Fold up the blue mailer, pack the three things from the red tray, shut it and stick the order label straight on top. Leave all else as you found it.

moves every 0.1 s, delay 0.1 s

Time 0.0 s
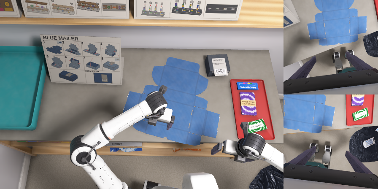C567 R601778294500600500597500475128e661724251 L517764327500600500597500476128e454712289

hold
R500497500 L500497500
R500491500e500491500 L500490500e500491500
R500484500e500482500 L500484500e500482500
R500482500e500480500 L500482500e499480500
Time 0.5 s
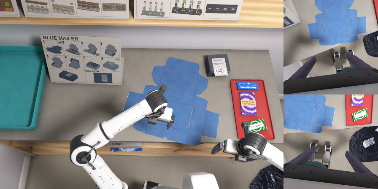C567 R601775294500600500597500475128e661723251 L517761327500600500597500476128e454711289

R500487500e500486500 L500487500e499486500
hold
R500499500
hold
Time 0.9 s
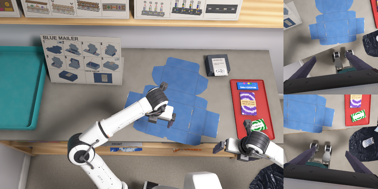C567 R601771294500600500597500475128e661717251 L517757327500600500597500476128e454704289

hold
hold
R492498500498514511500 L509503497496486489500e485513504
R484495500495528523500 L518506495492472478500e472523503
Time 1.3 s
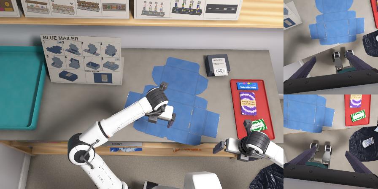C567 R600771294494600500594506468128e662718249 L518757327506600498598494484128e452707290

R482489504494533527500 L521503498490467475500e467530503
R483483508494533527500 L522497501489467475500
R483477514493533527500 L523491504487467475500
R484472518493532528500 L525485507486467475500
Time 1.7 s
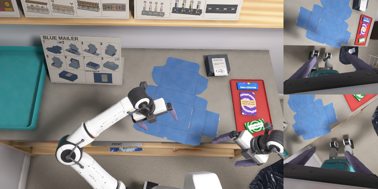C567 R593765297459591504564531430128e669724243 L527757326540591494588463529128e441716291

R485466523493532528500 L526480510485468475500
R487462526492531529500e510510483 L527476512483470475500
R490457529491529530500e508508484 L526472515482471474500e487517497
R493454532490528531500 L526469517481472474500
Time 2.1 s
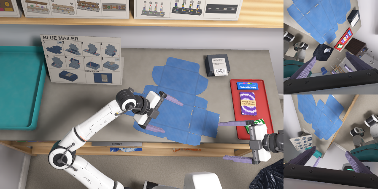C567 R587750307430568522508539408128e674730236 L538748331572570500547452574128e433723288

R496451534489527532500 L524466519479473474500
R500450534489526532500 L522465521477475474500
R504450535488525533500 L519466523475476474500
R507451536486523534500e501499495 L517468524474477474500
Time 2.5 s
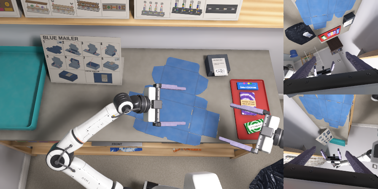C567 R587728322418536546457515411128e677733232 L549733339590541514497474597128e430728287

R511454536485521535500e499496496 L514469526473478474500
R515457535485520535500e498494498 L511472527472480474500
R518462536484518535500e497492499 L508477528472481475500e506490500
R520468535483517535500 L505481528471481476500e509485498
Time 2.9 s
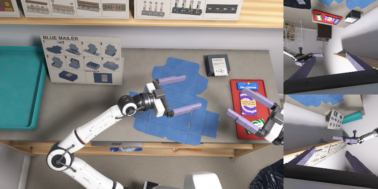C567 R593709338425505566436467430128e676731230 L555721350593517532465524591128e431725287

R521475535482516535500 L503488528469482476500
R523482533481516536500 L502492528469483476500
R524491532480515535500 L499498529468482477500
R523498530480514534500 L497504528468482478500
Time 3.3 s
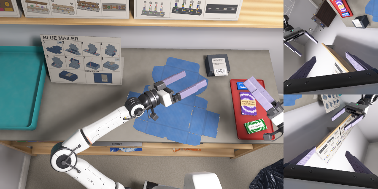C567 R603699352445490583454421459128e673724231 L557716363586506551462573556128e437716285

R521505526482513530500 L496508523472484481500
R517510522483511526500 L495512519476486484500
R515513518484510523500 L495513516477487486500e516485497
R514516515484510522500 L495516514478488487500e512491501
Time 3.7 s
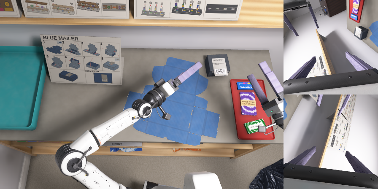C567 R612702363467493594495401491128e663710231 L555720373573510567478597508128e448703281

R512520514484510521500 L494520513477487487500e512492502
R511522513484510521500e480481502 L493522511477487488500e513492501
R510525509484510520500e481484503 L493522508478487489500e512493500
R510529507484510520500e481485502 L493523506478486489500e511494501
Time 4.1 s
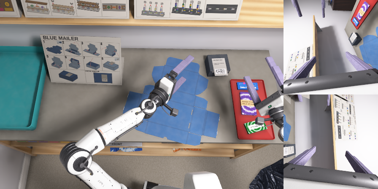C567 R617710368479505598524403510128e657704231 L553728378564522574495597476128e451701281

R508530505483510520500e485489504 L492525505478486489500e509496503
R508534502482512520500e489493505 L490528503477485489500e504502508
R507539498480513520500e493497507 L490531500476484489500e498510514
R505544494478514521500e503506511 L488534496474482489500e494516520
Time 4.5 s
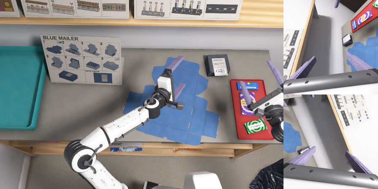C567 R621724370491524597555420525128e651700233 L549739379551539577518582446128e455700283

R504552487475517524500e514516516 L484539491470479489500e493521523
R504558478472519524500e518522519 L482543484468476490500e494523525
R503559469470521523500e517524519 L480543478468474491500e497523524
R502556461469522521500e513523519 L477541471468473493500e501515517
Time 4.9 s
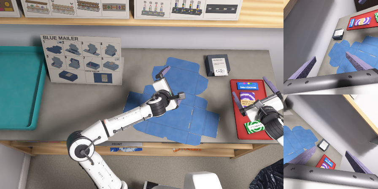C567 R623747362500557582585457529128e656705239 L542757374535566567550547428128e452708293

R501552452468523518500e506514515 L476538465467472495500
R501546444467524515500e498503509 L475533459468471497500
R499540437466524513500e494497506 L474527454468471500500
R499532431465525510500 L473521449468471503500
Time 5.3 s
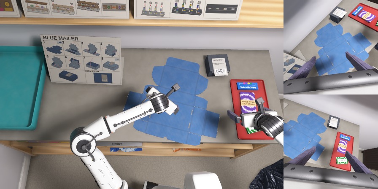C567 R622769340503589546599493507128e659711245 L531772358516591539581511442128e453712297

R500522426465525507500e499503506 L472513445468471506500
R501513435469521504500 L476506452473476506500e502505506
R501505464482511502500 L487501474485487504500e499507507
L495501493e501503504
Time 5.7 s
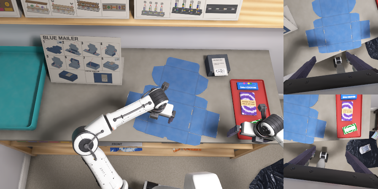C567 R621777312500600502597500477128e659712246 L520777338501600502597500474128e455712298

R501500500499501500500
R501500501
hold
hold
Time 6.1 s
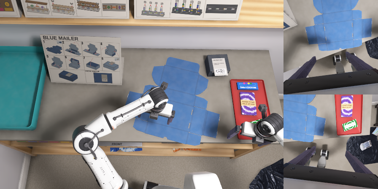C567 R621777312500600500597500475128e659711246 L519777337500600500597500475128e455713299

hold
B507500507
B521500522
L499501502 B537501538
L499502503499499500500 B547502549
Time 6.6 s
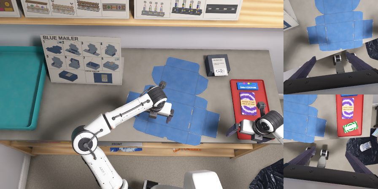C567 R619777317500600501598500478128e659711253 L517777339500600501598501478128e454713300

R499501502 B550503551
B544502546
B532501533
B515500516
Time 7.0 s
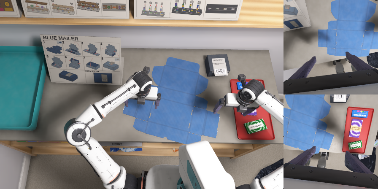C567 R608777348500600500600500492128e656711290 L503777356500600500600500493128e446713306

R501499497 L501499498
hold
hold
L500501501500501500500
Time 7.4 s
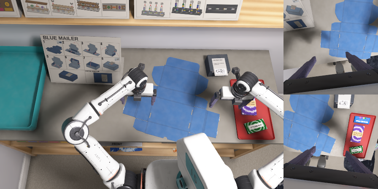C567 R605777353500600500600500495128e655711297 L501777357500600500600500496128e445713307

R500500501
hold
hold
R500518510501503500500 L499513518501502500500
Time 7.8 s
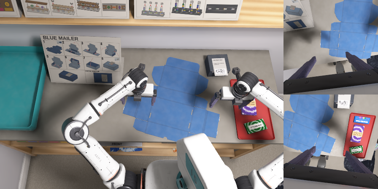C567 R605777353500600500600500495128e655711296 L501777357500600500600500495128e445713307

R500536519502505500500 L499526535502504500500
R501545524503506499500e502521520 L498532543502505500500
R501544523503506499500e500521519 L498531542503505499500
R500543521503506500500 L498530541503505499500e513515522
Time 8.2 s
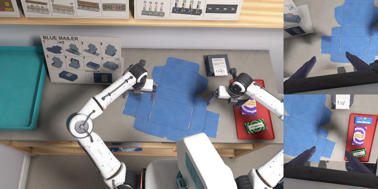C567 R606790360501600502599499489128e655717302 L501786370500600501600500490128e448717314

R500542520504506500471e500522517 L498531542503505500500e515516522
R500537516504506500500e503522514 L499531542503505500500e516519522
R500532510503504500460e501516509 L499532540503505500479e515521521
R499527505502503500460e499510507 L499531532504504500500e512520517
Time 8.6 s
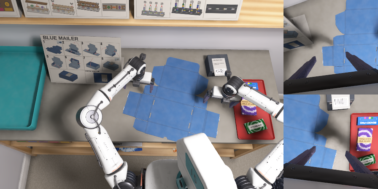C567 R606808368502600506598499480120e655726310 L500800387501600504599500483128e455725324

R500525502502503500460 L500531524504504499460e507518512
R500524501502503500460e502513505 L500528515503504499460
R500523501502503500461e504517506 L500525508502503500460
R500522500 L501525503502502500460
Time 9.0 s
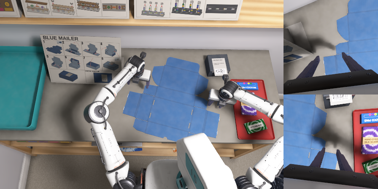C567 R606821369503600509597500475029e655732313 L501814398503600508597499476088e460734331

R500520500501501500500 L501525501502502500460
R499519500500501500500 L500523500501502500460
R499517500 L500522500501501500460
R500511501 L500520500501500500468e496515503
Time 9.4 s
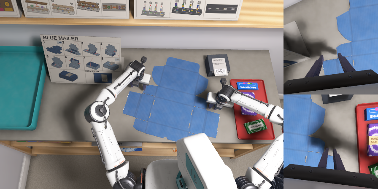C567 R606828369503599510596500473020e655736315 L501824399503600509596500473051e459738332

L500518500
L500512501
L501505501
hold
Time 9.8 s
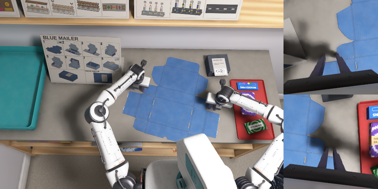C567 R606830369503599510596500473020e655737315 L502830399503599511596499473033e458742333

hold
hold
hold
R495503502 L499497501
R489502504 L498492501
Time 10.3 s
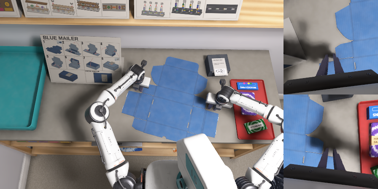C567 R606830369503599510596500473020e655737315 L501830399503599510596500473019e458743333

R487501504 L497492502
R490501503 L496498503
R494499502 L498504503
R497496501 L501508501
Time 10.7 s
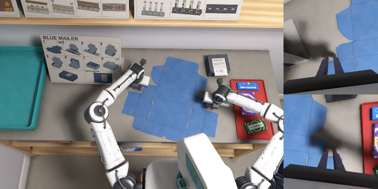C567 R602830371504599509596499473019e652737317 L500828399503599510596500473019e458742332

R498490501 L504506499500501500500
R497484501 L505502498
R494480502 L506500498
R491479502e493488499 L506500499
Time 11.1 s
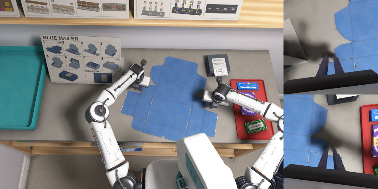C567 R601826371503599510596500473020e652735317 L501830399503599510596500473019e458743333

R488479503 L504498499
R486482503 L502495499
R482486504 L502489500
R479490505 L503485500
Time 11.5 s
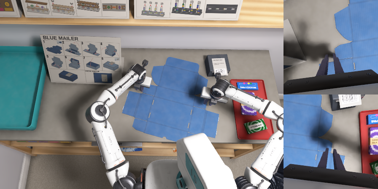C567 R596817373503599510596500473020e648731318 L503829399503599510596500473019e459742333

R473497507 L505481499
R469506508 L508479498e505486498
R472515507 L512480497
R478520506 L515482496
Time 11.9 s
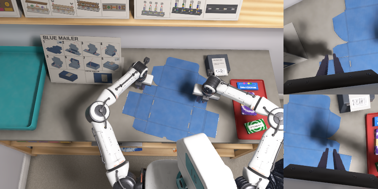C567 R585816376503600509596499473020e639731323 L505821398503599510596500473019e460738332

R484522504e485508508 L518486495
R489521503 L521489495
R493518502 L527497494
R496516501 L531505493
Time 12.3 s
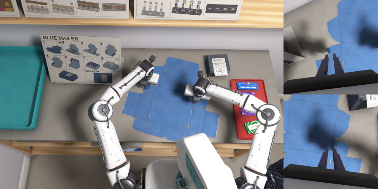C567 R577825378503599509596499473020e631735327 L513815396503599510596500473019e463735332

R498510501 L528515493
R500503500 L523521494
R504489499 L516522496e511506505
R510476497 L511521497
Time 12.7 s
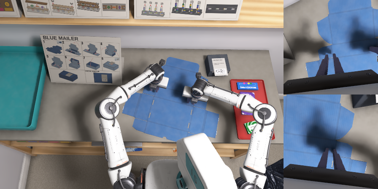C567 R576829378503599510596500473020e630737329 L525820393503599510596500473019e470737335

R516466496 L507518498
R522464495e520480485 L505515499
R527468493 L502510500
R528476489 L500503500
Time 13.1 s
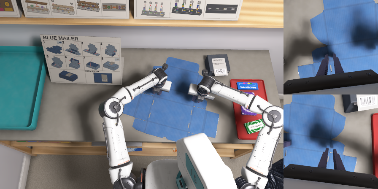C567 R583816377503599510596500473020e637731324 L528828392503599510596500473019e473739336

R519490476499500500500 L495489501
R508503462498500500500 L490475503
R503510454497500500500e517496487 L483466504
R503511453496500501500e516496487 L479464505
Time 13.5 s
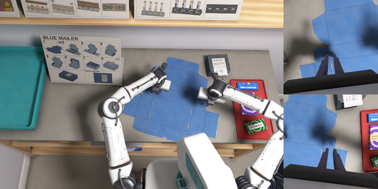C567 R590811366502600509596500473020e648727316 L526824392503599510596500473019e471738336

R503511453496501501500e515498488 L473468506
R502510454497501500500e514499489 L470476504
R502510454497500500500e512500490 L471491488498500500500
R502510454496500501500e512500491 L475504470497500501500
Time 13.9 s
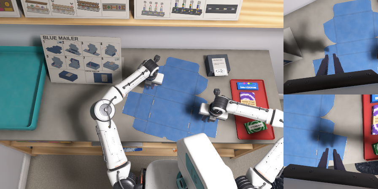C567 R591816346501600505596500473020e654726310 L515811395503599510596500473019e464733332

R503513455496500501500e510502493 L476510461
R503516460497500500500e507504496 L476511459497500501500
R501522474498500500500e501508503 L477511460496500501500e471498479
R500525489e497510508 L476510460496500501500e472499478
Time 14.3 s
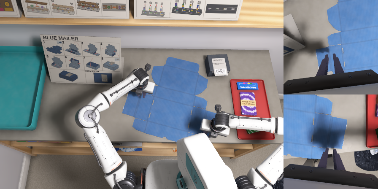C567 R591821326500600501596500473020e658727307 L504813380502600507596500472019e449731324

R500518497e497507507 L476510460497500501500
Re499502502 L476511460496499501500e469514477
L478513462
L480517466497500501500
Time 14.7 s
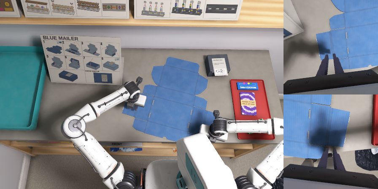C567 R591829323500600500596500473020e658729309 L493818363501600503596500473019e436733314

L487522478
R500500500 L494525490e493518499
L499517497e497516503
L500506499499500500500
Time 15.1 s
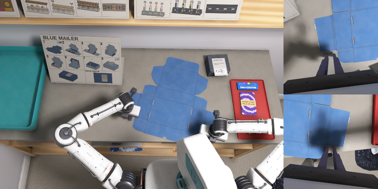C567 R591828324500600500596500472020e658729309 L487827353500600501596500473019e429740309

L500500500
hold
R500501500 L500501500
R500504499 L502504499
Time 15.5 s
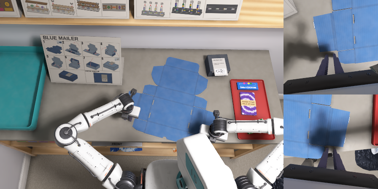C567 R591829324500600500596500473020e658729309 L487829353500600500596500473019e428742309

R501507498499500500500 L504507499
R499505499 L505506498
R496502501 L505502498
R494501502 L506501498
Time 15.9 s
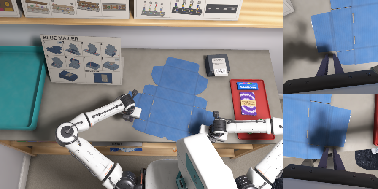C567 R591830323500600500596499473019e657730310 L488831352500600500596500473019e429743310

R492501502 L506500499
R494499502 L505498500
R497495501 L503495500
R497490501 L504489500
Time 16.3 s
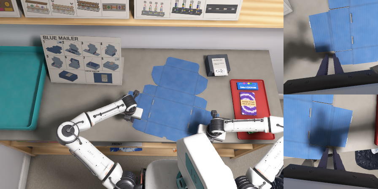C567 R589830324501600499596499472019e655730312 L490830352499600500596501473019e430742311

R495485501 L506484499
R491480502 L509480498
R488477503 L511478497
R485479504 L515479496e506488502
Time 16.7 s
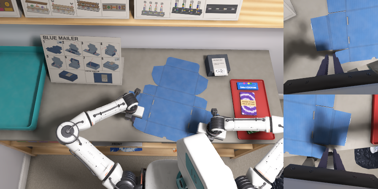C567 R588823324502600499596498472019e655727311 L491823351499600500596501473018e430740311

R482482506 L518483495e508488504
R479486506 L521487495e510490507
R476490507 L523491494e511492509
R470499508 L529499493e516493514
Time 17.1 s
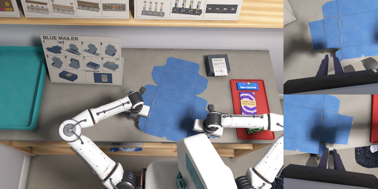C567 R581815326501600499596499472020e650723312 L499815349499600500596501473019e434735312

R468506508 L532506492e519495517
R471514508 L529514493e519499518
R476520506 L524520495e518503517
R484523504 L517523496e514506514
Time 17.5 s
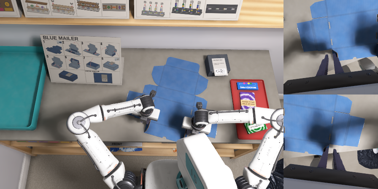C567 R568819330501600499596499472020e638723319 L511819346499600500596500473019e442733319

R489522503 L511522498
R493518502 L506519498
R496515501e493504504 L504515499
R498510500 L502510500
